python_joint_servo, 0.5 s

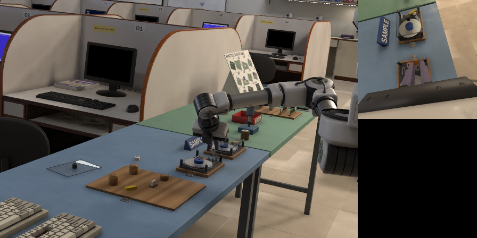R joints 79 106 -96 112 -113 101 122, 660 -334 79, -1 -67 -74, -100 3 -1, 14. Torso joints 552. Camera 241 1366 578, 30 -93 -23, -94 -33 8
arm.servo_j([1.386, 1.846, -1.673, 1.955, -1.975, 1.770, 2.136])
arm.gripper.move(0.014)
torso.move(0.552)

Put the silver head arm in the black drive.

arm.servo_j([1.384, 1.834, -1.688, 1.956, -1.989, 1.763, 2.142])
arm.gripper.move(0.011)
